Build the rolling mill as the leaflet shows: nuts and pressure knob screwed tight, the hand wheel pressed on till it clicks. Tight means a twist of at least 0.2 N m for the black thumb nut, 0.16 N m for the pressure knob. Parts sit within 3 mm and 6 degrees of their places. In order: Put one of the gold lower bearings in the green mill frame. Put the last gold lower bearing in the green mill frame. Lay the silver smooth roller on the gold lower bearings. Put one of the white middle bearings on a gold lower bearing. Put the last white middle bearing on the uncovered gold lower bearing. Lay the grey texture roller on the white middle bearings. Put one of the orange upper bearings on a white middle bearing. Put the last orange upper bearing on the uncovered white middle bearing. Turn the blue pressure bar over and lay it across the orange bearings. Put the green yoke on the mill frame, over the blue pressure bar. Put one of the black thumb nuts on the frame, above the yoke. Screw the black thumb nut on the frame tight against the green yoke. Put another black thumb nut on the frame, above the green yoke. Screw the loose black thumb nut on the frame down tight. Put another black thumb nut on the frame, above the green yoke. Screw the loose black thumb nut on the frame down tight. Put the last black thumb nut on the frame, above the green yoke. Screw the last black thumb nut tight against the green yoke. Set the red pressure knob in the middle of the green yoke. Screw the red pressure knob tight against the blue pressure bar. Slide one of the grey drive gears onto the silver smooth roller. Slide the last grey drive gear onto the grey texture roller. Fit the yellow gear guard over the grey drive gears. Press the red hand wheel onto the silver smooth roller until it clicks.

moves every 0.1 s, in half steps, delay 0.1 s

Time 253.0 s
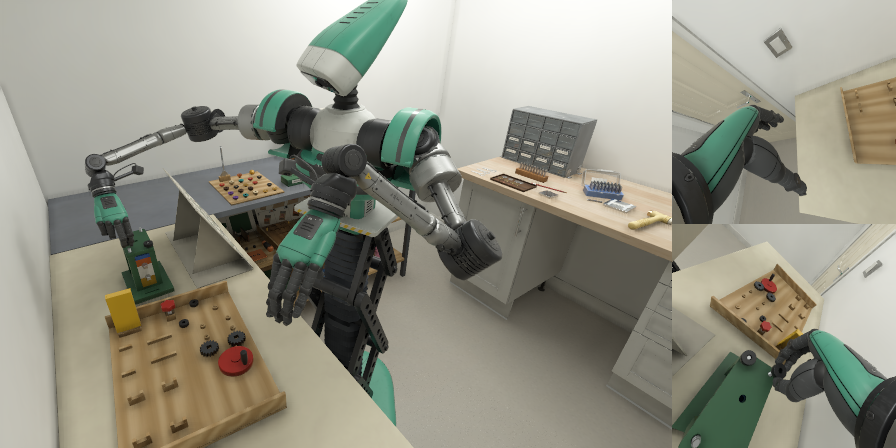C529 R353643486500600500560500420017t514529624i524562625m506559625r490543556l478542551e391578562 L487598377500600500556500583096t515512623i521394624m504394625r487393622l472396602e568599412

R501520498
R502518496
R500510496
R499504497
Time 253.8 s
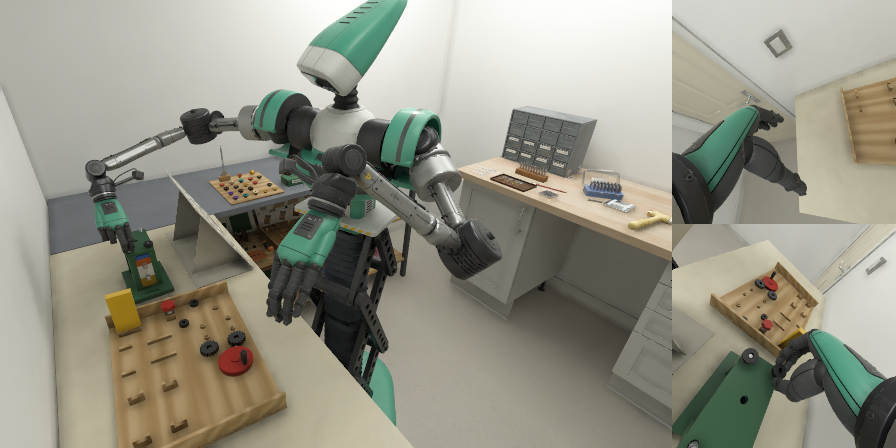C529 R353647485501600500560500420017t515529624i523562625m506559625r490543556l478542551e390579561 L487598377500600500556500583096t515512623i521394624m504394625r487393622l472396602e568599413

R500502500t502527490m500490496
hold
hold
R500504500e500492500
R500506500500508500500
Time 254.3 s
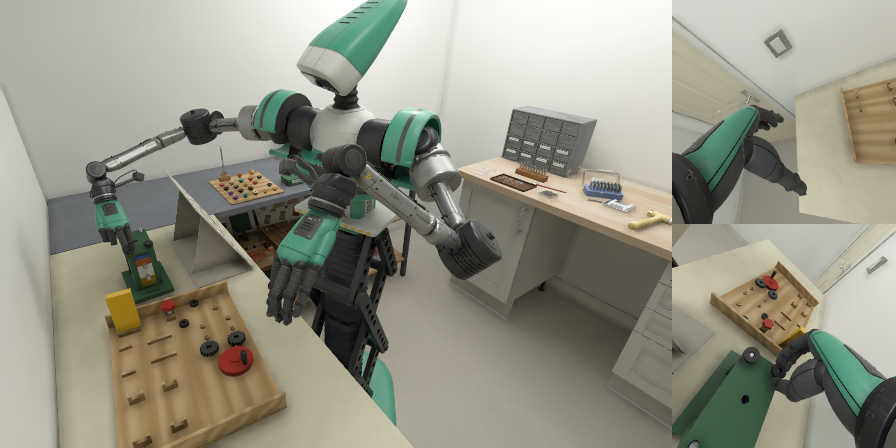C529 R353648485501600500560500420017t516529624i523562625m507559625r490543556l478542551e390579561 L487598377500600500556500583096t515512623i521394624m504394625r487393622l472396602e568599413

R500506500502544501500
R499506502502584501500
R498506504499596502500
R500506504499592502500
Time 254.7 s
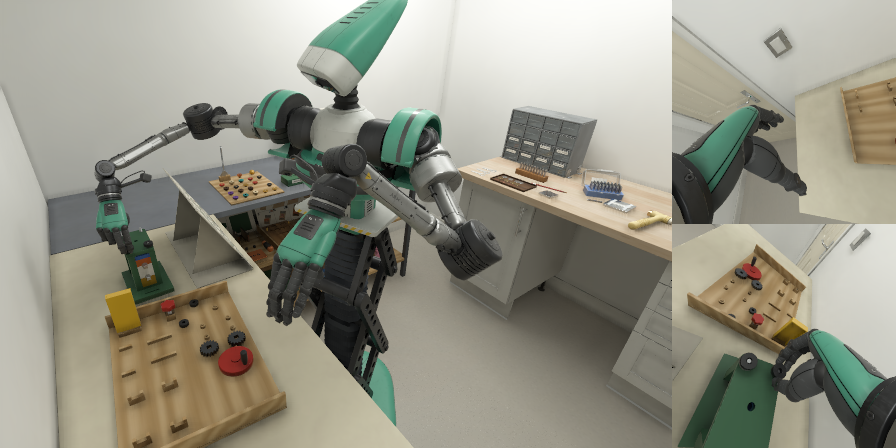C529 R353648485500600501534501406016t515529624i523562625m507559625r490543556l478542551e393575568 L487598377500600500556500583096t515512623i521394624m504394625r487393622l472396602e568599413

R499506502500572500500
R500506500498538499500
hold
R500506500500502500500t503527490i498486495
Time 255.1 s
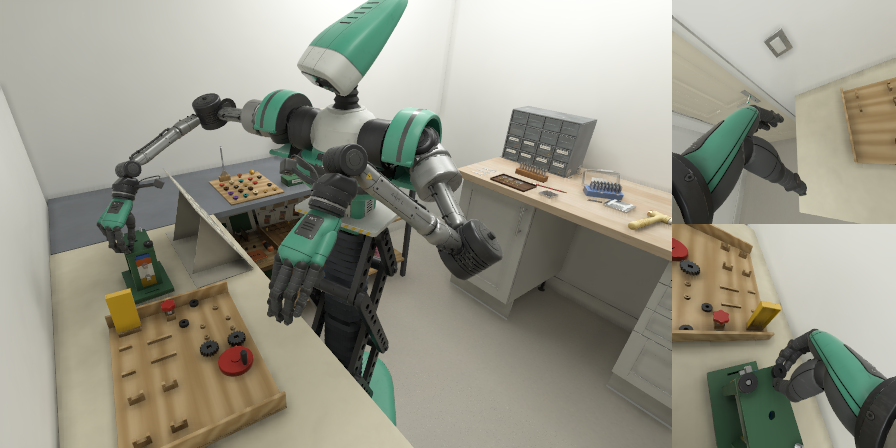C529 R353648486501600500485500401017t515529624i523562625m507559625r490543556l478542551e396571576 L487598377500600500556500583096t515512623i521394624m504394625r487393622l472396602e568599412

hold
hold
R504504502t502515496i499492498m499494498
R507504504501496498500t500501500i500499500m500499500
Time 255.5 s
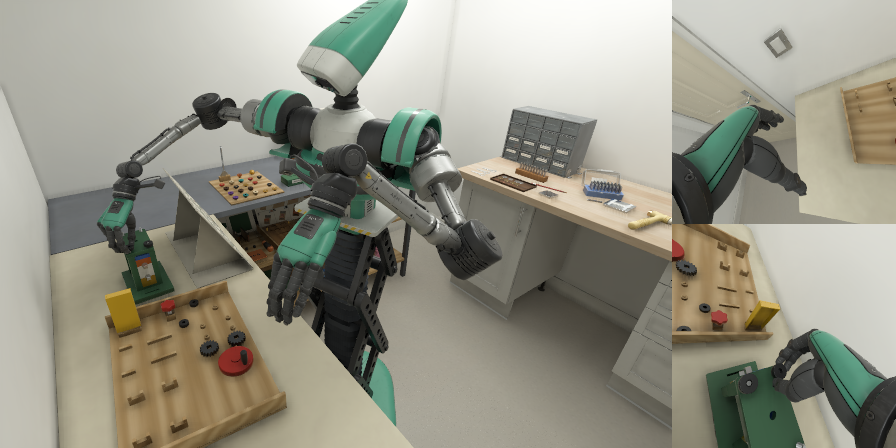C529 R353648486500600500484500401016t514529624i523562625m507559625r490543556l478542551e397571576 L487598377500600500556500583096t515512623i521394624m504394625r487393622l472396602e568599413

R505504504503470499500t500499500i500501500m500501500
R505504503503438499500t500498500i500501500
R504504502501414498500t500498500i499501500m500501500
R502502501499402497500t500497500i499501500m500502500
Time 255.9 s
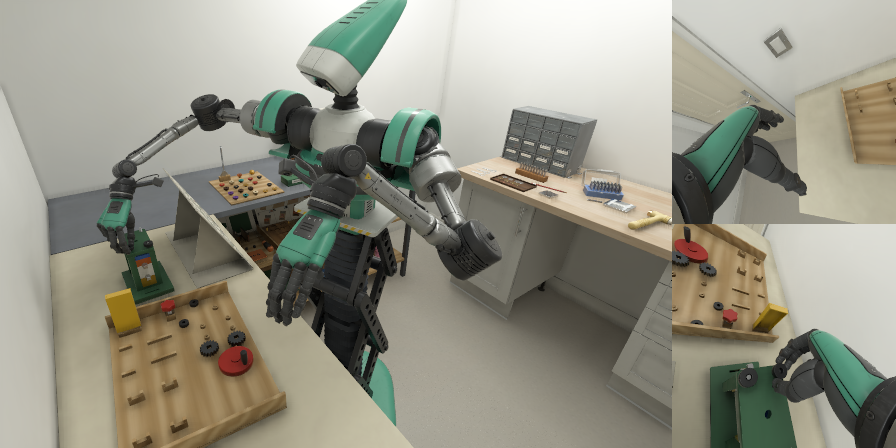C529 R354648486500600501505501400021t514527624i524565626m507562625r490543556l478542551e395572574 L487598377500600500555500583096t515512623i521394624m504394625r487393622l472396602e568599412

R501500503499396497500t501495500i500506499m500508499r500498502l500499501
R501500503501394498500t501497500i500507499m500509499r500499504l501498505e472536402
R500498500500412500500i501504500m500508499r500497505l500499504
R499496497500454500500m500502500r500499506l500499503
